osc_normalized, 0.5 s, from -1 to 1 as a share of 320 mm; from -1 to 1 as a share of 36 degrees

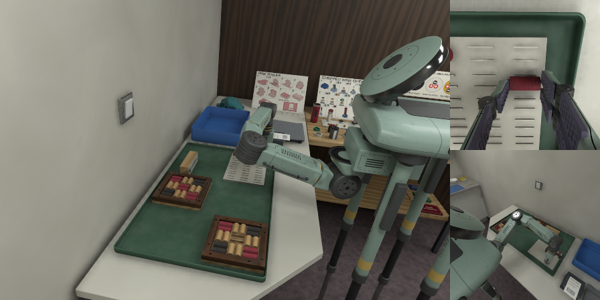R 529 -304 47, 0 0 -100, -100 0 0, 43. Base. Camera 515 989 741, 13 -88 -46, -98 -18 6

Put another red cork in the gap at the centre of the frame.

[0.001, 0.015, 0.070, 0.000, 0.000, 0.000, 0.34, 0.000, 0.000, 0.000]
